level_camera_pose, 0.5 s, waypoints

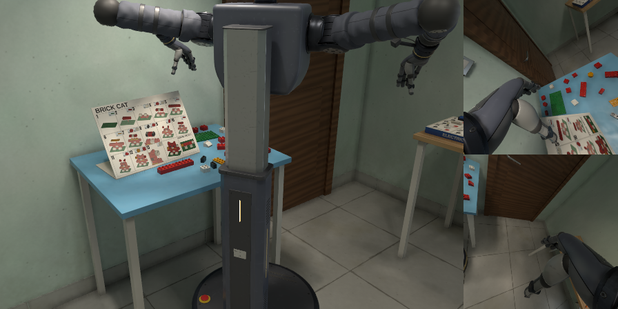R 616 349 1431, 0 100 0, 5 0 100, 96, tips 15 -12 123, 21 106 124, 4 106 125, -13 107 122, -28 104 102. L -212 350 1784, 0 100 0, -69 0 -73, 96, tips 15 12 123, 21 -106 124, 4 -106 125, -13 -107 122, -28 -104 102. Base. Camera 722, 0 39 92, 100 1 0
R654587608500600500505500600096t500500500i500500500m500500500r500500500l500500500 L447587696500600500431500427096t500500500i500500500m500500500r500500500l500500500 B500500500

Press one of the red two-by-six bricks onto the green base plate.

L447588696500600500432500427096 B502500436
